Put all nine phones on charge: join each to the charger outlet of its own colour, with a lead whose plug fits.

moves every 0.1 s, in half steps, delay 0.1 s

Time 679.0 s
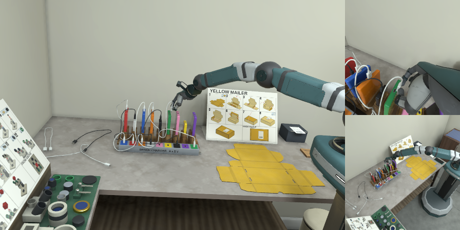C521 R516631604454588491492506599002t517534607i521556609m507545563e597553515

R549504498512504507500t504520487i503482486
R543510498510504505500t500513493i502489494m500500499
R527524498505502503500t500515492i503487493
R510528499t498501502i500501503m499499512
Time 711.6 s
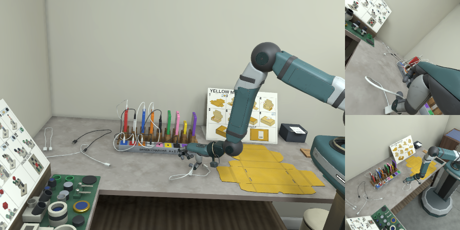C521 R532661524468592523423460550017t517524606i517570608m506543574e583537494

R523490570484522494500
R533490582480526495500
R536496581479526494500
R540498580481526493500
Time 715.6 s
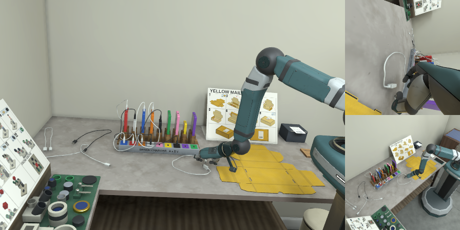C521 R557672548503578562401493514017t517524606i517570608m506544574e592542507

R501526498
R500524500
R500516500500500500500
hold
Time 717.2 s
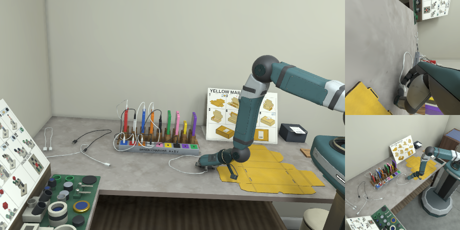C521 R558678547503575566400496509002t518533607i518557608m506543574e590549508

Rt500500499i500499499
Rt501501498i501497497m500500499
Rt501504497i501495496m500500497
Rt501504498i501496497
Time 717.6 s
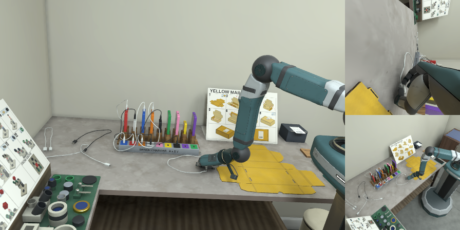C521 R558678547503575566400496509001t518534606i519555608m506544573e590549508

Rt500502500i501497499m500500497
Rt499501500i500497499m500500497
Rm500500497
Rm500500497
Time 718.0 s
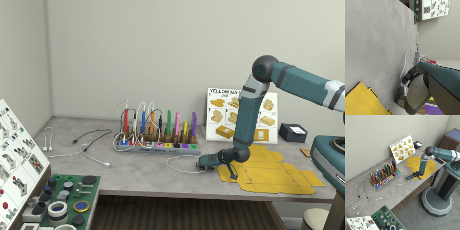C521 R558678547503575566400496509000t518535606i519555608m507544569e590549508

R498500501498502501500
R488500508488508503500
R477498515476516505500
R472498519470520505500
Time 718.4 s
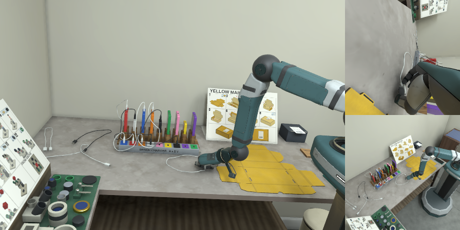C521 R556678548504579561401495513000t518535606i519555608m507544567e590548508

R473500516471522507500
R479500513473522508500
R484498509476524511500
R488498508476526511500
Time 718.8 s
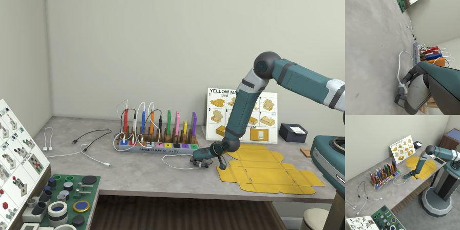C521 R551678551508591542405494531000t518535606i519555608m507544567e591546508

R490500507476526511500
R490500507478526511500
R492500507478526511500
R492500507479526513500
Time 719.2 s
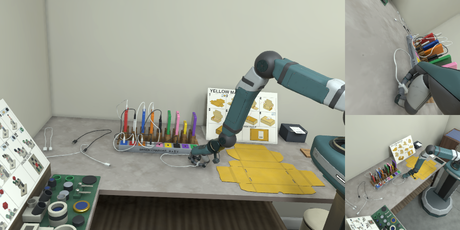C521 R549679552506597523414493550000t517535606i519555608m507544567e592545508

R492500507480524510500i500498499
R495502504487516506500t500501500i500499500
Rt500499500i500501500
Rt500496500i500503500
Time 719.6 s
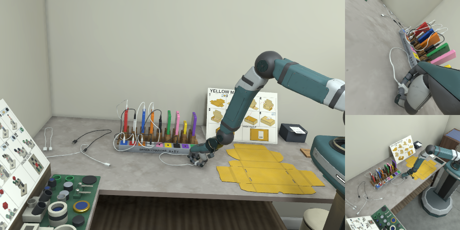C521 R547679552502599511423495563000t517534606i519555608m507544567e592545509

Rt500494500i499505500
Rt500489501i499512499m500500502
Rt500495500i499510499m500500505
Rt500499500i499506500m500500506
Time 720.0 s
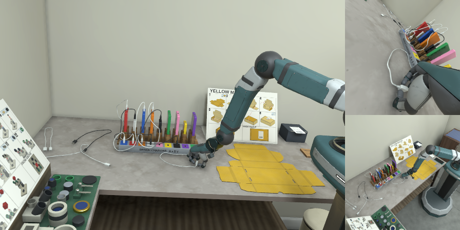C521 R547679552502599511422495563012t517526607i518563608m507544568e592545509

R500498500
R500490500m500500503
R500480500
R500472500
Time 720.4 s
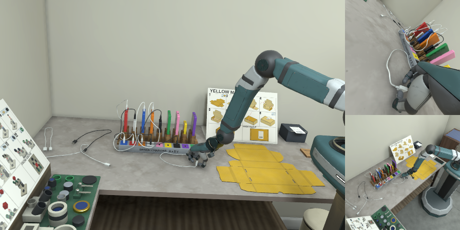C521 R547677552503599511422495563013t517527606i517567608m507543574e592544509

R499466504
R499466525500502500500
R496470549500506500500
R497478553500506500500
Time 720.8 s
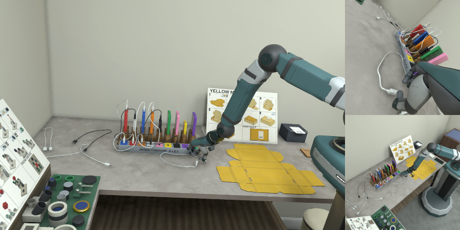C521 R547670556503599512423495564013t517527606i517567608m507543574e594539508

R497482540500504500500
R500488521
R502496508
hold
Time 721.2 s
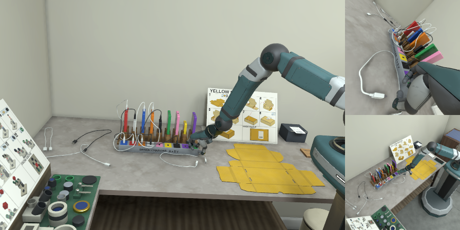C521 R547667563503599511425495566013t517527606i517567608m507543574e596538510

hold
R498504492502490491500t500504500i501494500
R497510482501478481500
R496514480501474477500t500504500
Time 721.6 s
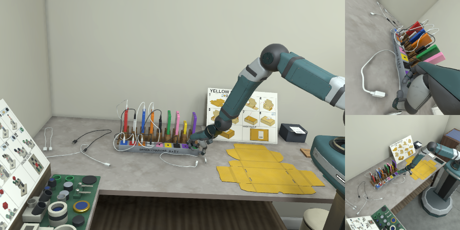C521 R547668562507599512421498562010t517529606i518564608m507543574e596539510

R496514480500472477500t500503500
R496512480500472479500
R496512480500472479500t500502500
R498514480500472479500t500499499i500498499
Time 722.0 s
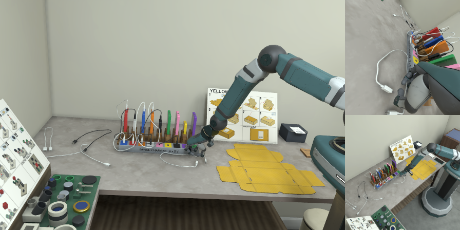C521 R547671558521597516411512544004t517533607i518561608m507543574e594540508

R498514480498472480500t501501499i501496498m500500498
R498514480499472482500t500499500i500499500m499500500
R497512482499474484500t500502499i500498499m500500499
R499516488499484490500t500501501i500502501m500500501
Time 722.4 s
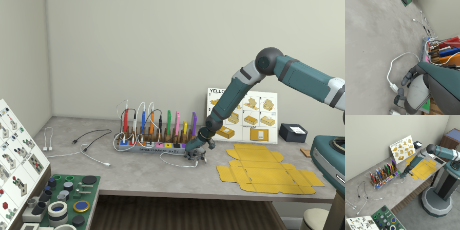C521 R547674554531593521407526524003t518533606i519559607m506543573e591542507

R501518496499494496500i500502500
R504510499
R508506498
R510506497500502500500
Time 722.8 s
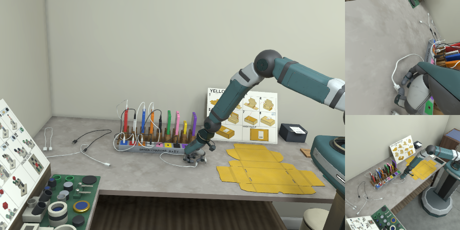C521 R547676553533592522406529519002t517535605i519560607m506543574e590544507

R512504499
R512506499500502500500t501498502
R510506499
R508506500t501500501
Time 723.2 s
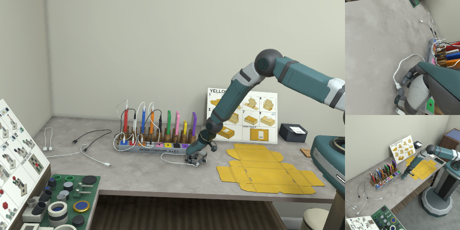C521 R549676552534592522407530520004t517533607i519561607m506543574e591543507

R508506500501504502500
R508504500500512508500t500501500
R506504500501518512500i499499500
R504504501503512510500t500501499
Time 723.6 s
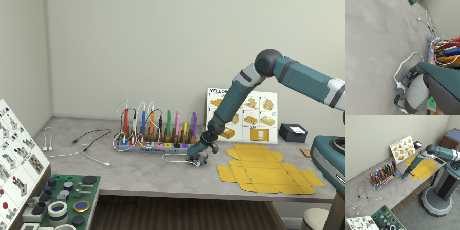C521 R551678552531593520407526526004t518533607i518561607m506543574e591543507

R502502501501504504500t500502499i500499500
Rt500504498i500497499m500500498
Rt501507497i501495498m500500497
Rm500500497
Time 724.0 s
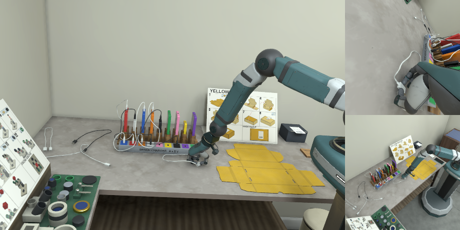C521 R551678552529594520407523529004t518533607i518561608m506543573e592543508

R500500500501502502500m500500497
R502500499503510512500m500500497
R502500499506518521500m500500497
R502502499509520524500m500500497
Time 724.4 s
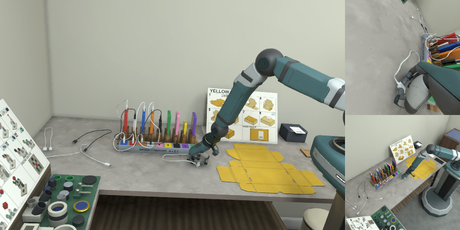C521 R551678552525595520408517535003t518534607i518561608m507543569e592543508

R502504501509516524500
R502504499509512522500t500505497m500500497
R502504499509510518500
R502504501505506511500m500500497
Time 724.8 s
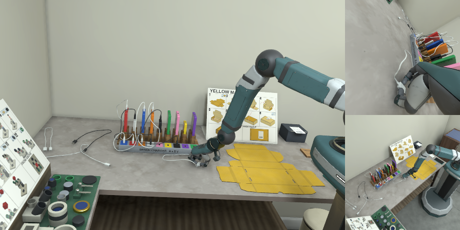C521 R551678552511596525411498546003t518534607i518561608m507544566e592544508

hold
hold
R501500498509488495500t501507497i501493497m500501499
R503502495521478492500t501513494i502488494m500501500
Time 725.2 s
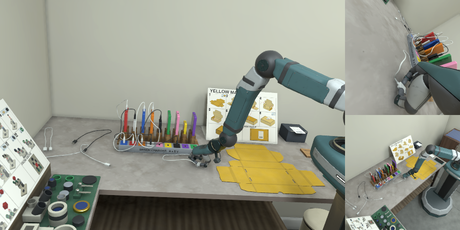C521 R551679553508596527411495546003t518533606i518561607m507544564e592545509

R502502493524474491500t502517491i503485491
R502502493524474491500m500501500
R503500495524476491500i503484491
R503502495527476492500
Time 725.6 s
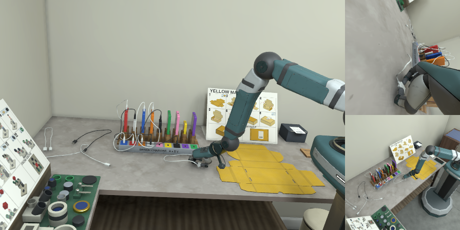C521 R551678552508589545404494527004t518534607i519561607m507545564e591546508

R503502495527478494500m500500499
R503502495527480494500i501484490
R503502497530480495500
R503504497532482497500
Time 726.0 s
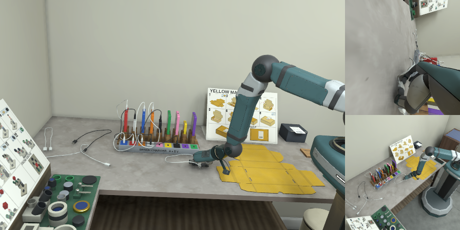C521 R551678552503577563401495510003t518534607i521560608m507545563e590549508

R502502499533482499500
R500502500531486499500t503517490i501484491
R500502500518492499500
hold
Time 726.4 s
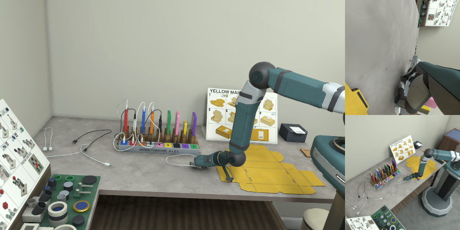C521 R551678552496561579400496498003t517534607i519561608m507545563e589555508

R500502500
hold
hold
hold
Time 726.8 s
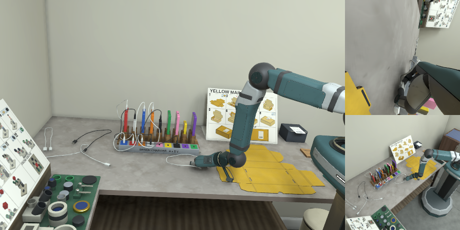C521 R551677552495560580400496497003t518534607i518561608m507545563e588556508

hold
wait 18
R500500500t503524484i505478485
R500494500t504527481i506476482
R500486500496502501500
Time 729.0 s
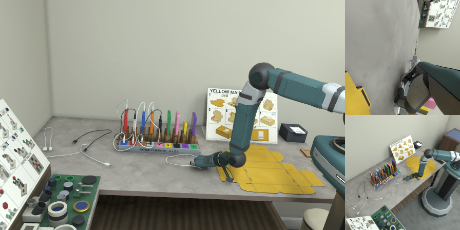C521 R551677552495560580400496497003t518534607i518561608m507545563e588556508

R501464502488506501500
R499444502479510500500
R496442499473512502500t503527480i506475482
R493448496470516505500
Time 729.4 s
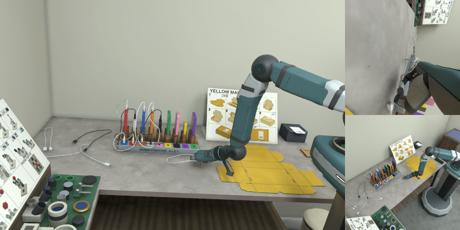C521 R551670552498567574400496501003t519534607i518561608m507545562e590546507

R490450495469518507500
R491450497470518505500
R491448497470518505500
R492444494470520505500
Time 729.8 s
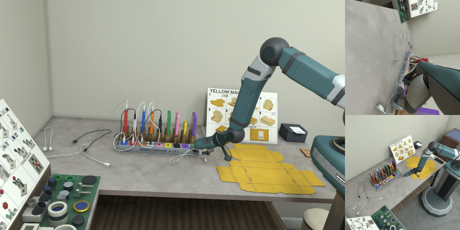C521 R550660550503582557401493515003t519534607i518561608m507545562e593531503

R492430494472520504500
R493416496474522504500
R494404495474522504500
R494396495476520503500
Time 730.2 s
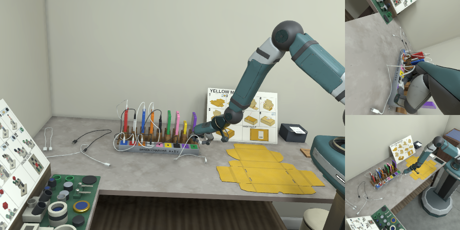C521 R548645548508592538405495532003t519535607i518561608m507545562e599516497

R494396495478520502500
R494396495478520502500
R495396497480522502500
R497396497480522502500
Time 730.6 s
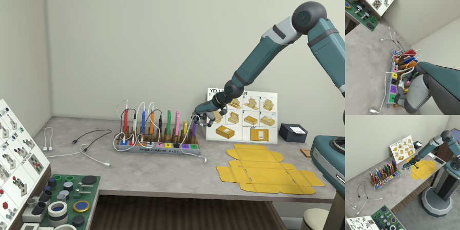C521 R547622546510598519412500547003t519535607i518561608m507545562e609502488

R503396495484518501500
R507396496488514501500
R513398496494508500500
R518398497498504499500
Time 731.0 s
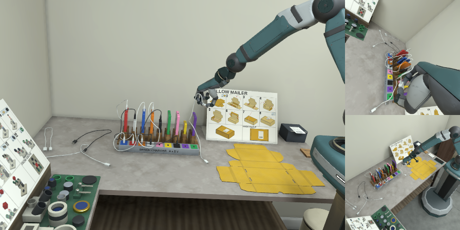C521 R548599545510599506419505558003t519535607i518561608m507545562e618492479

R520398498500504500500
R520400498
R522400498499502498500
R522398498499502498500
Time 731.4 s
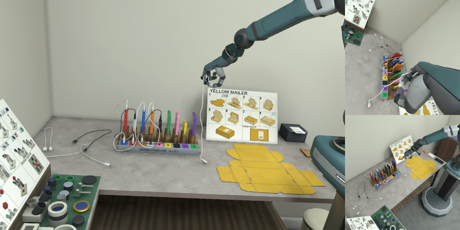C521 R552577544510599505421505561003t519535607i518561608m507545562e628486470

R520398496500504500500
R520406496
R512442499
hold
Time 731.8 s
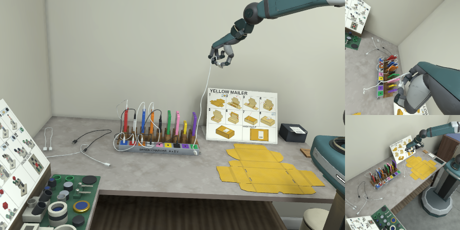C521 R556555543510599505422505562003t519535607i518561608m507545562e636483463

R499500502
hold
hold
hold
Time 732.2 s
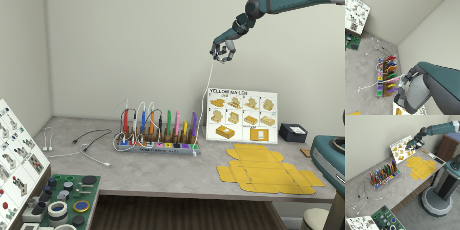C521 R557553543510599504422505562003t519535607i518561608m507545562e636483462

hold
hold
hold
hold
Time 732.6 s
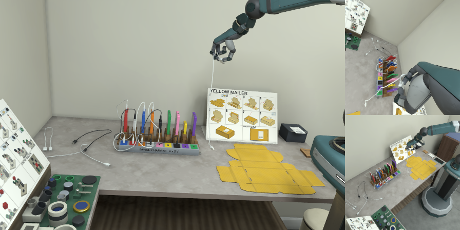C521 R557553543510599504422505562003t519535607i518561608m507545562e636483463

hold
hold
hold
hold
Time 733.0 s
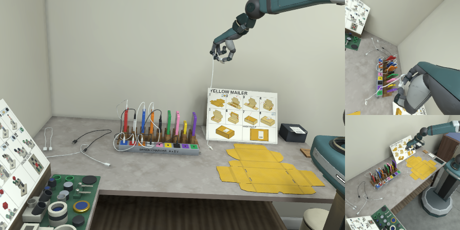C521 R557553543510599504422505562003t519535607i518561608m507545562e636483463

hold
hold
hold
hold
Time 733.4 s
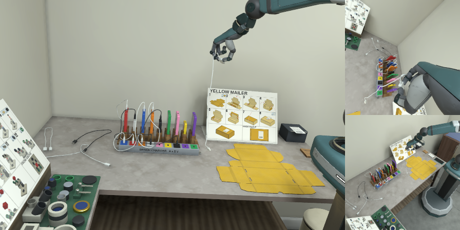C521 R557553543510599505422505562003t519535607i518561608m507545562e636483463

hold
hold
hold
hold
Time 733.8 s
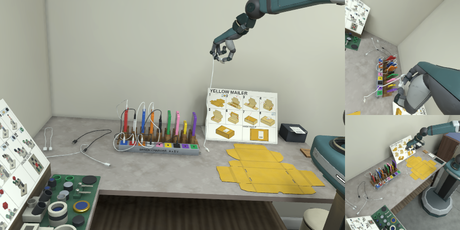C521 R557553543510599505422505562003t519535607i518561608m507545562e636483463

hold
hold
hold
hold
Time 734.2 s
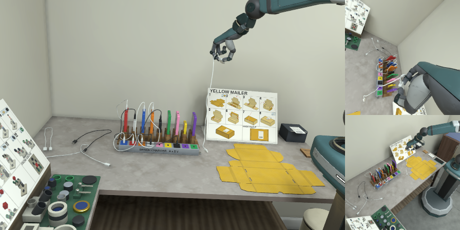C521 R557553543510599505422505562003t519535607i518561608m507545562e636483463

hold
hold
hold
hold
